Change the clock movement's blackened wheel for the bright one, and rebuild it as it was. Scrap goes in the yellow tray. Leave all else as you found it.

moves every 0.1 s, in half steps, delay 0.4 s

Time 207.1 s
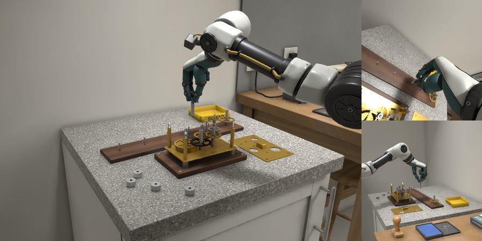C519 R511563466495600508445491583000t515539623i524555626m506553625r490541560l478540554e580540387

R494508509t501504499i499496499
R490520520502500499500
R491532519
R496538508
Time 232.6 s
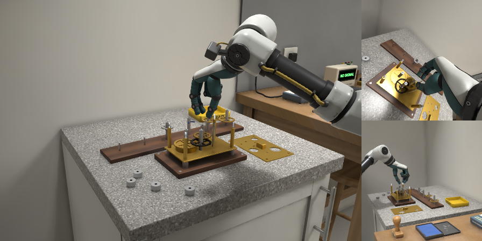C519 R516563438494600507436490576015t515532624i524562626m506561625r490541566l478539559e595551375

R500526497
R499536496
R500532497t500505500i500494500m500496500
R500528497
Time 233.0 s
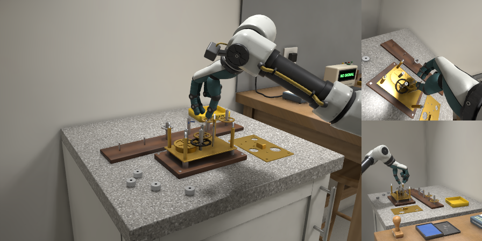C519 R516564438494600508436490576015t515532624i524562626m506561625r490541566l478539559e594551374

R500524497t500505500i500494499m500496500
R500514497t500504500i500493499m500495500
R500504497t500504500i500499500
Rt500503500m500501500
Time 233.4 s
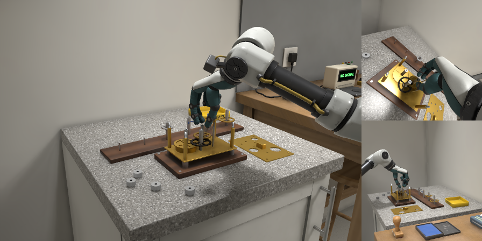C519 R516571438494600507436490576008t515535624i524558626m506559625r490541566l478539559e595552372

Rt501504498i499498499m500499499
Rt501505498i499496499r500500497l501501498
Rt501502499
Rr500500497l501500497
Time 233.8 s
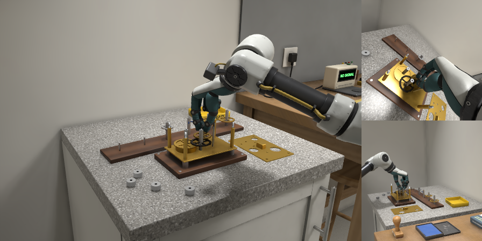C519 R516573438494600507436490576003t515538625i524555626m506556626r490541566l478539559e596553371

Rr500500497l500500498
Rt500503499r500501498l500500498
R500488497r500501498
R499474498l500501499
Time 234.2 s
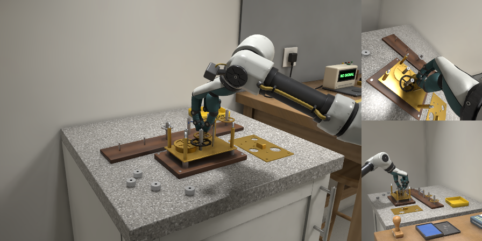C519 R516573438494600507436490576002t515538624i524555626m506556625r490540562l479540556e596553371

R499458498m500498499
R499450498t501504499
R500446497r500500499
R500444497l501500499
R490442500
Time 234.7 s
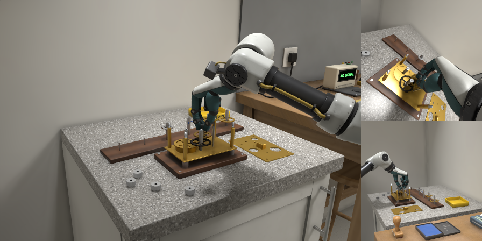C519 R516571438494600507436490576002t515538624i524554626m506556625r490541560l478540555e595552372

R470438507500498500500
R440446517500496500500
R413468527500492500500i499497498r500501499
R394488531500492500500t501505498
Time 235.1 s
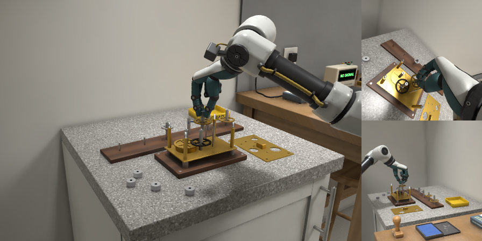C519 R516561438494600508436490576002t515538624i524554626m506555625r490541559l479541554e593550376

R386496534500492500500l500500499
R388504533500492500500
R395516533501492502500
R418532523503492500500
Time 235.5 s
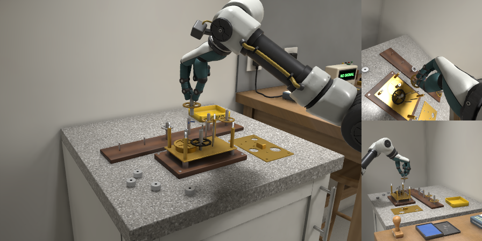C519 R504553442494600507433491574002t515538624i524554625m506555625r490542559l479541554e575545377

R451546514
R480544503
R497526500
R500506497
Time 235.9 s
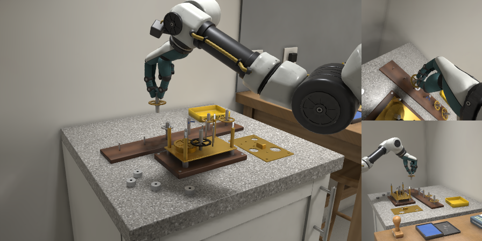C519 R483556449494600506429491570002t515539624i524555625m506555625r490542558l479541553e556535377

hold
hold
R500514497
R500530497503500500500
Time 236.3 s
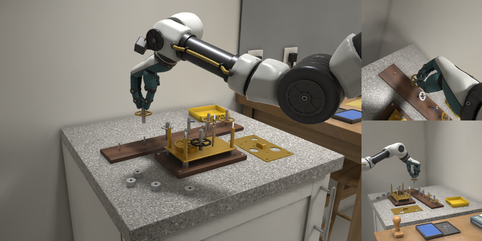C519 R478563450493600506428491569002t515539624i524555625m506555625r490542558l479541553e555534376

R500542497
R500538497
R502532499
R503524498
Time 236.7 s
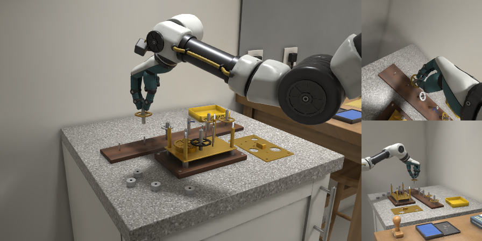C519 R478565450493600507428491569002t515539624i524555625m506555625r490542558l479541553e555535375

R502512496
hold
R500496497
hold
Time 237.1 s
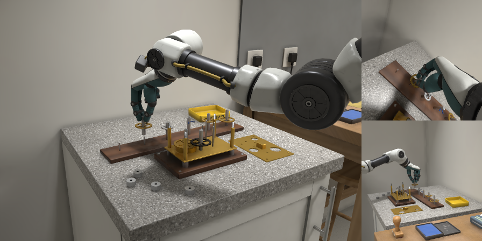C519 R478572450493599508428490569002t515539624i524555625m506555625r490542558l479541553e556536375

hold
hold
hold
R503494498t500504499
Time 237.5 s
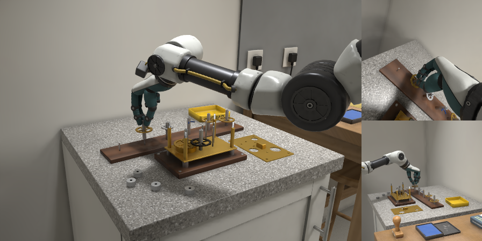C519 R478574450493599508428490569002t515539624i524555625m506555625r490542558l479541553e556536374

hold
hold
hold
R500512497
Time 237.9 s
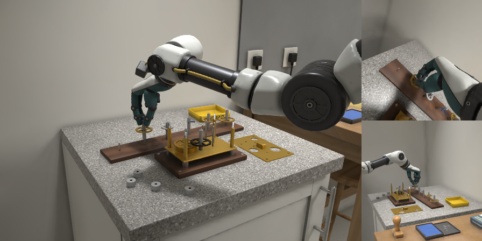C519 R478574450493599508428490569002t515539624i524555625m506555625r490542558l479541553e556536374

R500526497t501503499i499498499
R500526497t500501500i500499500m500499500
R500512497t500499500i500501500m500501500
Rt500497500i500503500m500504500
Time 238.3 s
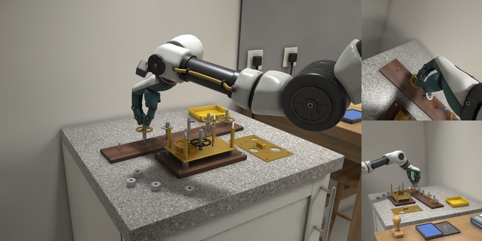C519 R478574450493599508428490569002t514539624i524554625m506555625r490542558l479541553e556537374

Rt500496500i500505500m500505500
Ri500504500
Rt500497500i500503500r500500502l500500502
Ri500502500m500501500r500499505l500500503
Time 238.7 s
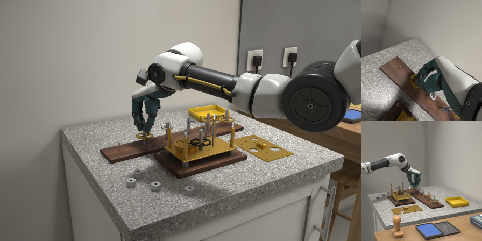C519 R478578450493599508428490569004t514537624i524555625m506556625r490542558l479541553e556537374

R500488497m500501500l500499503
R500470497t501499500r500499504l500500503
R502456499r500499503l500500502
R502450499l500500502
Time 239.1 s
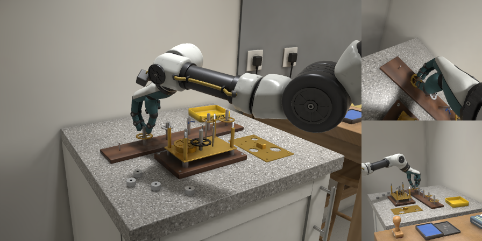C519 R478578450493599508428490569012t514533624i524560625m506561625r490542559l478540554e556537374

R502460496
hold
Rl501499502
R500496497
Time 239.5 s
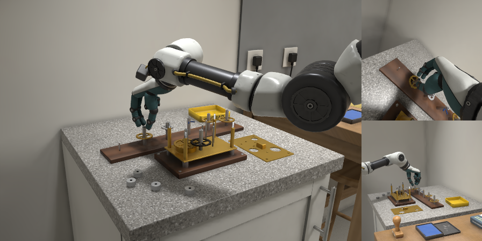C519 R478573450493599508428490569014t515532624i524561625m506561625r490540565l478540557e556536375

hold
R500492497
R502472496
R510454493
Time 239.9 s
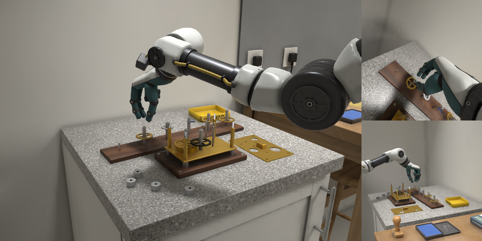C519 R478570450493599508428490569014t515532624i524561625m506561625r490540566l479539560e556536375

R542456476500504500500
R577476456500506500500
R603492441497508500500
R611496438497508500500
R609498439497508500500
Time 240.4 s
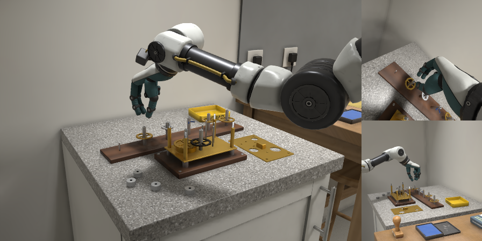C519 R479565450493599508428489569014t515532624i524561625m506561625r490540566l479539560e558537375

R605500440499508498500
R588498447499508498500
R567498460497506500500
R539498476
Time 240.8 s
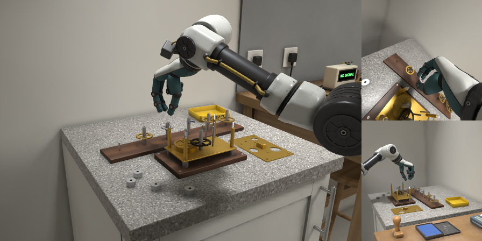C519 R498563440493599508432490573014t515532624i524561625m506561625r490540566l479539560e577550371

hold
hold
hold
hold
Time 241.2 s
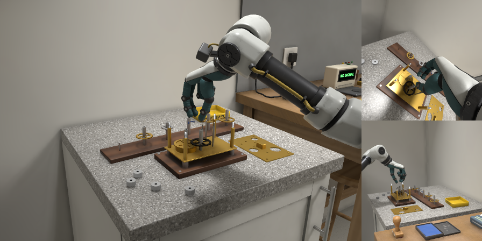C519 R514563431493600507436490576014t515532624i524561625m506561625r490540566l479539560e592554368

hold
hold
R499498498
hold
